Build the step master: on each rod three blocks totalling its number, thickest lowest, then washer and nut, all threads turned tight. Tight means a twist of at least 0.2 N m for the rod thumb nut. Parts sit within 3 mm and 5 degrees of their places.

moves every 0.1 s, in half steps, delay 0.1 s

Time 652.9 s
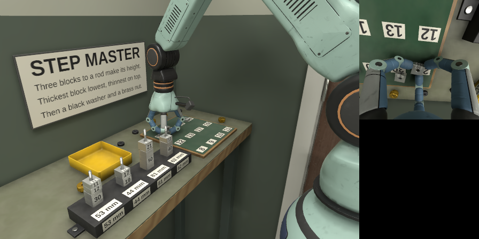C523 R489587432501600500413501450026t500478632i518510632m482510632e532463388

R495448476500498500500t500501500i498499499
R492444456500496500500
R490442433500492500500
R488444417498490501500t500501499
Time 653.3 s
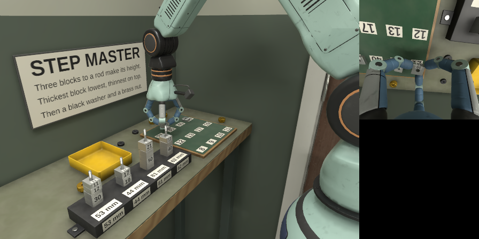C523 R488576426500600500415501448026t500478632i518510632m482510632e536457381

R485444403497490499500
R483448397499490498500t500502499i497498499
R483448393500490500500i496498498m503498498
R484450395498490501500
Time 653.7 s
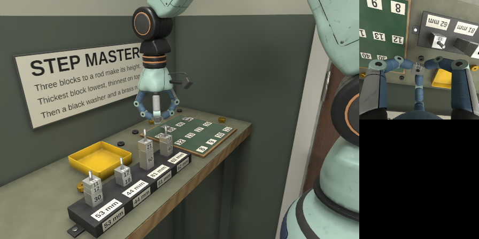C523 R485564406501600500419501442026t500478632i518510632m482510632e542448369

R485456403497492499500
R485466416497494499500
R487486437
R493504458498498501500
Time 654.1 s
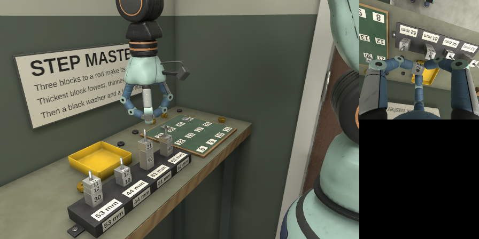C523 R482554385501600501422501437026t500478632i518510632m482510632e549444359

R497510480
R499508492
R499506498
hold
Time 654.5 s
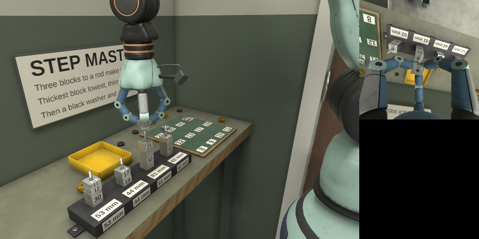C523 R481555379501600500423501436026t500478632i518510632m482510632e549443358

hold
hold
R500504500500502500500
R502510499
R502512499501502502500
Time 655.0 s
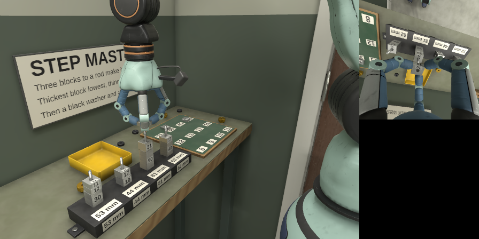C523 R481556379501600500423500437026t500478632i518510632m482510632e549444358

R500510500
R500512500
R500518500
R500526500
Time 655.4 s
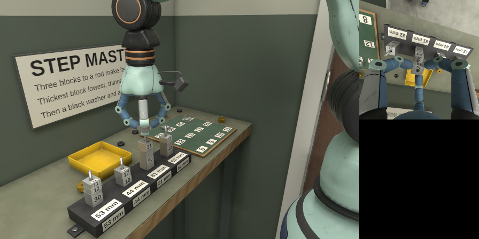C523 R481559379500600500422500437026t500478632i518510632m482510632e548444359

R500532500t500501500i498498499m502500500
R500526500
R500516500i498499499
R502508499t500501499i499500499m501500499
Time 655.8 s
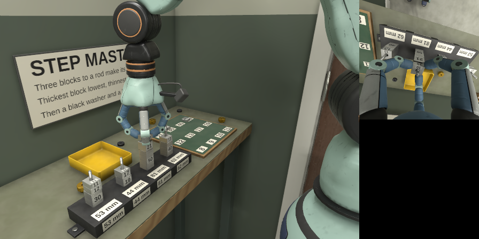C523 R481565379500600500422500437026t500478633i518509632m482510632e544445360

R500504500t500499500i501501500m499500500
Rt500497500i503502500m497501500
R500500500t500494501i504502500m495502500
Rt500495500i505503500m495503500
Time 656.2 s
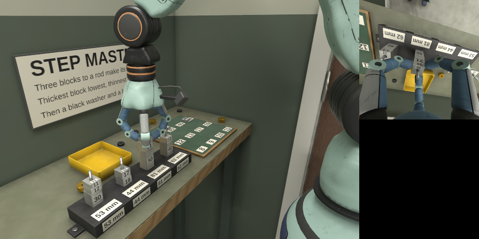C523 R481566379500600500422500437029t500477632i519511632m481510632e544446360

hold
Rm498502500
R500498500
R500486500
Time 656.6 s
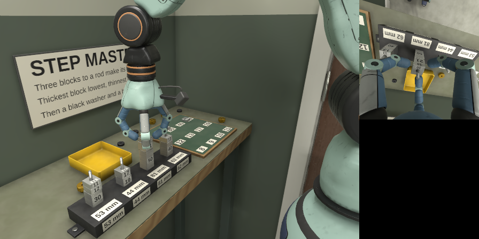C523 R481566379500600500422500437039t500472632i524513632m476513632e544446360

R500472500
R501454502
R501444508499498498500t500501500i499500500m501500500
R502454527499496498500
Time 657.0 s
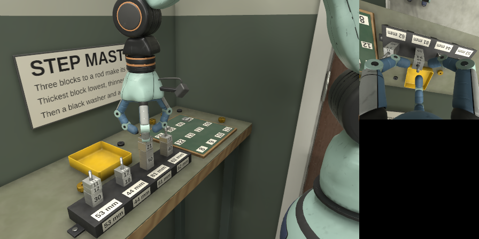C523 R481560379500600500422500437040t500472632i524513632m476514632e547444359

R504474550500494500500
R508498578500490500500
R512520600502486499500
R511534609502484499500
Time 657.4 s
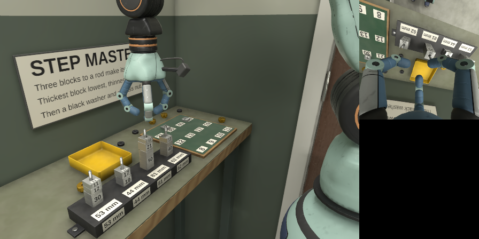C523 R482554390500600500425500433038t500473632i524513632m477514632e549444361

R512540611500482500500
R512542611500482500500
R513542613502482499500
R512544611502482499500
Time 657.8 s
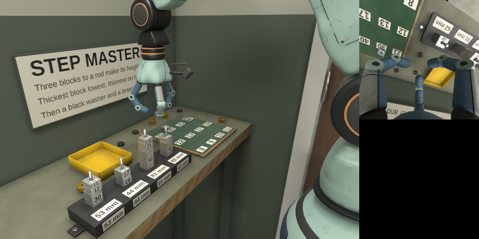C523 R485562414500600499435499424038t500473632i524513632m477514632e542450372

R510546607502482499500
R511552596503486501500
R509558580503490501500
R506554555502492499500
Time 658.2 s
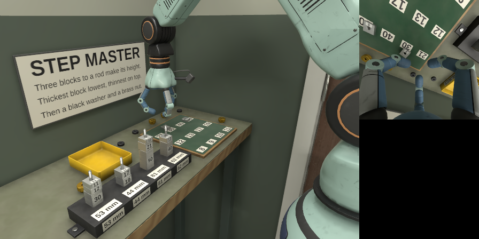C523 R487572437501600499445499417038t500473632i524513632m477514632e536459386

R503544531
R500528511
R499516503
R500508500
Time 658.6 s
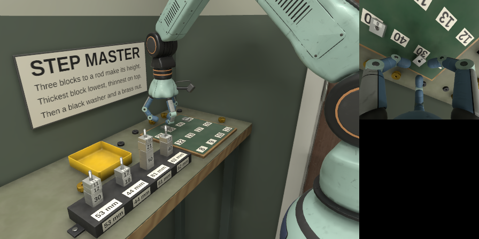C523 R488581445501600499448500415038t500473632i524513632m477514632e532466393

R500504500
hold
hold
R499512498
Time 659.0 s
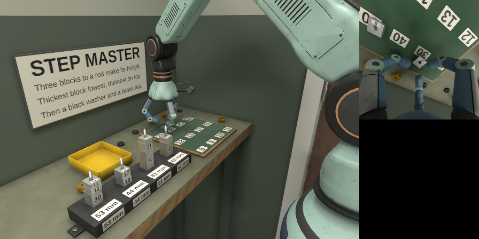C523 R488582445501600499448500415038t500473632i524513632m477514632e532467394

R499524498501500502500
R499526498
R502520499t500505500i496498500m504498500
R500514500
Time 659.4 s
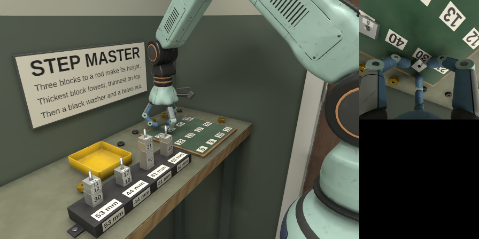C523 R488587445500600499448500415038t500473632i523513632m477514632e531468394

R500508500i496498500m504497500
Rt500503500i496498500m504497500
Ri496498500m504498500
Rt500503500i496498500m504498500
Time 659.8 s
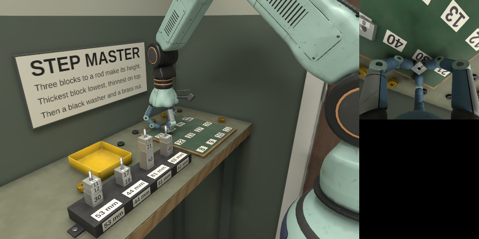C523 R488588445500600500448500415027t500478633i518511632m482510633e531469395

Rt500500499i498499499m502499499
R500500500t500501498i496498497m504498497
R500494500
R500484500
R500468494i498499499m503499499
R500456483500498500500t500501500i499499499m502499499
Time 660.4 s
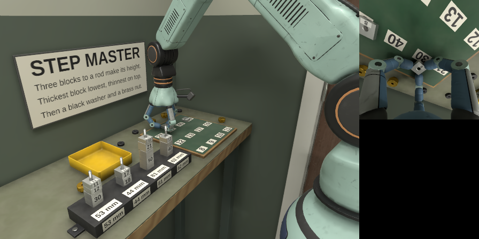C523 R488586445500600500448500415026t500478632i517510632m482510632e531468394

R502452459500494500500
R505450434499492498500
R506448412499490498500
R507446399500486500500i497500499
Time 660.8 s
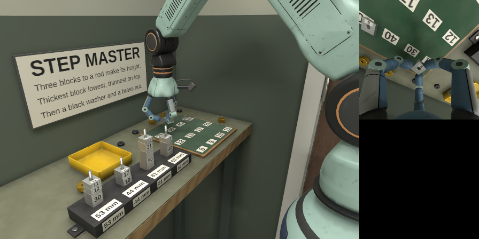C523 R488576436500600500451500413026t500478632i518510632m482510632e535460387

R506446391498484501500i497499499
R507446388497486499500t500502499m503498499
R507450393497488499500m503498498
R508456401498490501500
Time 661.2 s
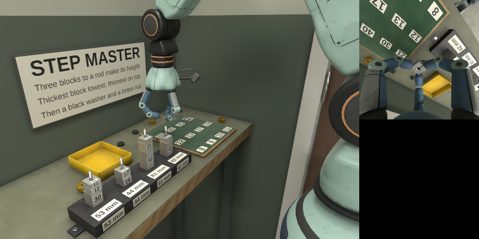C523 R490565413500600500460500408026t500478632i518510632m482510632e544449371

R505478423498494501500
R504498447497496499500
R501508474
R499510492
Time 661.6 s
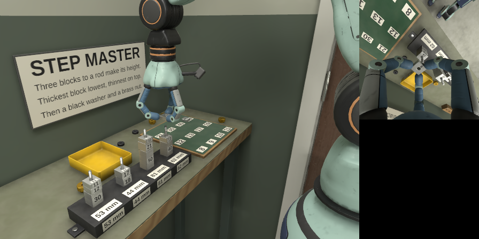C523 R492559396500600500465500406026t500478632i518510632m482510632e551444362

R499506498
hold
R500500500
hold
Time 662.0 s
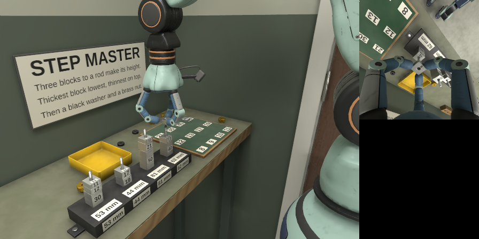C523 R492561395501600499465499406026t500478632i518510632m482510632e550444362

hold
R500504500501500497500
R500508500502498495500
R500510500
R500512500
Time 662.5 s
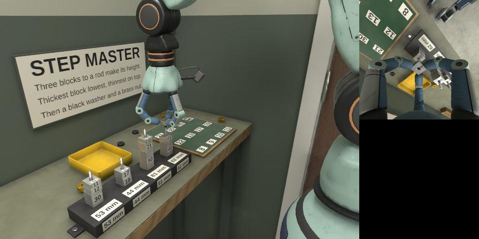C523 R492562395503600500466501406026t500478632i518510632m482510632e549444363

R502514499
R502516499
R500524500
R500530500
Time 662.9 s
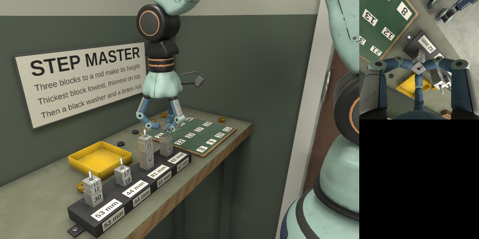C523 R492565395503600500466501406026t500478632i518510632m482510632e547445363

R500526500
R500516500m502498499
R500508500t500501500i499499500m501499500
R500504500t500499500i501501500m499501500
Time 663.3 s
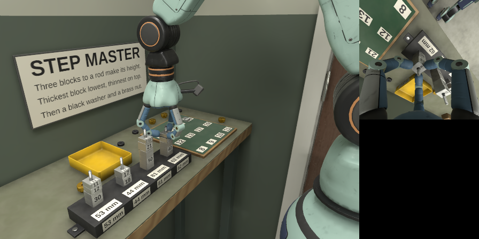C523 R492570395503600500466501406026t500478632i518510632m482509632e544447365

Rt500497500i503502500m497502500
Rt500494501i505503500m496503500
Rt500495500i505503500m495503500
hold
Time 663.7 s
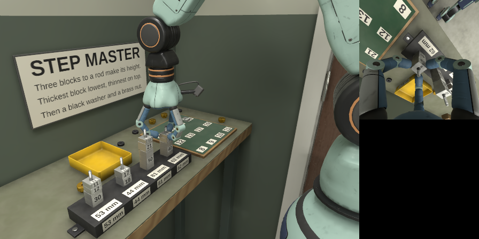C523 R492570395503600500466501406034t500473633i522512632m479512632e544447365

Rm498502500
R500498500
R500486500
R500470500
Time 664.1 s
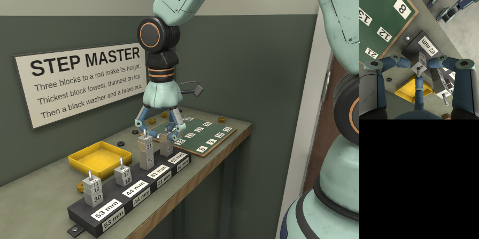C523 R492570395503600500466501406040t500471632i524513632m476514632e544447365

R501456502500502500500
R502450510500506500500t500502500i499500500m501499500
R508462531500516500500
R513484557500528500500
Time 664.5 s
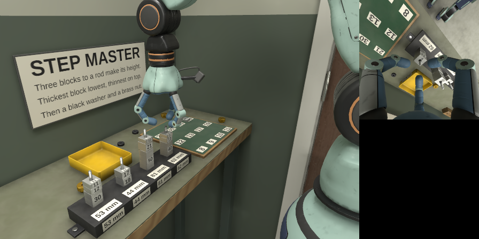C523 R492561397502600500463501407039t500472632i524513632m477514632e549444363

R517506585500544500500
R522518605500560500500
R525524612503574501500
R526526614503580501500
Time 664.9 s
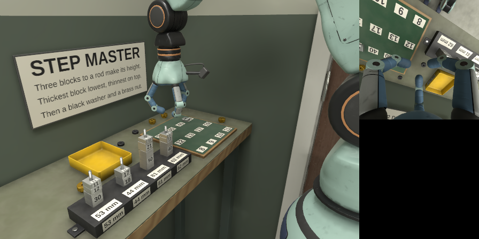C523 R496562416502600499431501428037t500473632i523513632m477513632e547447369

R526526614503584501500
R524528615503586501500
R525530617503582501500
R524532610503574501500
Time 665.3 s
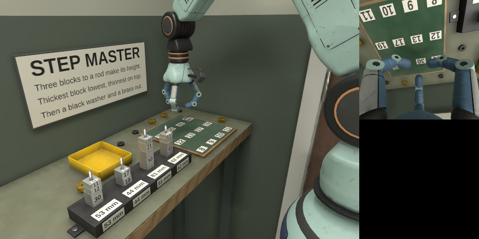C523 R501568441501600499402501483037t500473632i523513632m477513632e543454383

R523538600503562501500
R520546587502548499500
R514546559502530499500
R506542532503514501500
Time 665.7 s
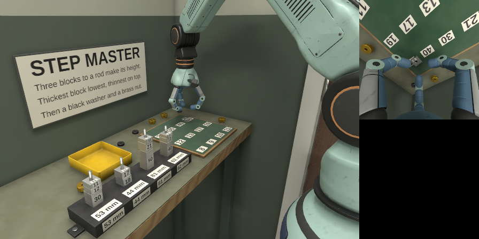C523 R506577461501600499403501525037t500473632i523513632m477513632e541464398

R500526511503504501500
R501514502
R500506500
R500504500
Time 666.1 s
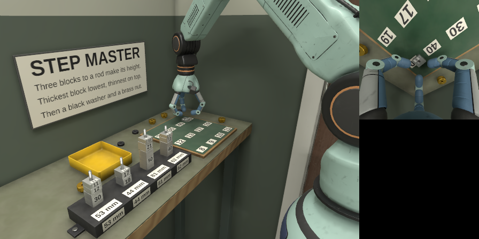C523 R506582464500600500404500529037t500473632i523513632m477513632e540469402

hold
hold
R500502500
R500512500
R500522500
